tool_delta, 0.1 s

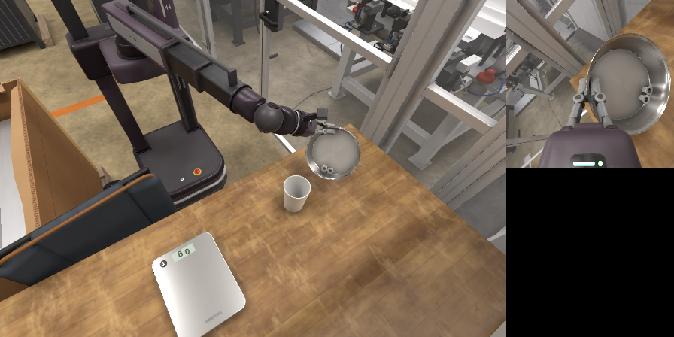R 212 535 516, 91 38 16, -2 43 -90, 3. Camera 1559, -1 81 58, 100 1 0

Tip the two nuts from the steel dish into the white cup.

R513498463511511507497
